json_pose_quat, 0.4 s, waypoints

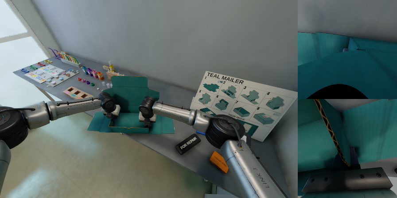R 562 5 783, 0 0 -100, -9 -100 1, 16. L 613 224 784, 10 -1 -99, -9 -100 0, 3. Head 0 47. Camera 240 0 1351, 68 0 -73, 0 -100 0
{"right": {"position": [0.562, 0.005, 0.783], "rotation": [0.003, 0.999, -0.046, -0.002], "gripper": 0.016}, "left": {"position": [0.613, 0.224, 0.784], "rotation": [0.004, 0.998, -0.043, 0.052], "gripper": 0.003}, "head": [-0.001, 0.821]}

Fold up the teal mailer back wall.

{"right": {"position": [0.561, 0.005, 0.781], "rotation": [0.002, 0.999, -0.044, 0.001], "gripper": 0.000}, "left": {"position": [0.611, 0.225, 0.780], "rotation": [0.002, 0.998, -0.042, 0.047], "gripper": 0.006}, "head": [0.002, 0.821]}
